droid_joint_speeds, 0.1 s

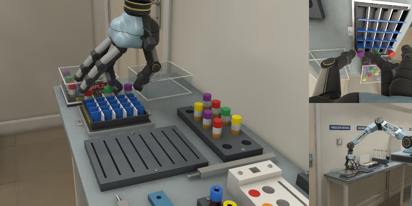R joints 19 64 51 98 -52 48 -124, 701 232 65, -8 14 -99, -100 3 9, 27, tips 0 -26 176, 30 116 163, 0 24 178, -30 117 164. Torso joints 590. Camera 439 -536 370, 36 84 -41, 92 -39 1

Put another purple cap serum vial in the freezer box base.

[0.02, -0.06, 0.04, 0.02, 0.05, 0.04, -0.02, 0.82, 0.000, 0.000, 0.000, 0.000, 0.022, -0.015, 0.000, 0.000, 0.000, 0.000, 0.022, -0.018, 0.000]
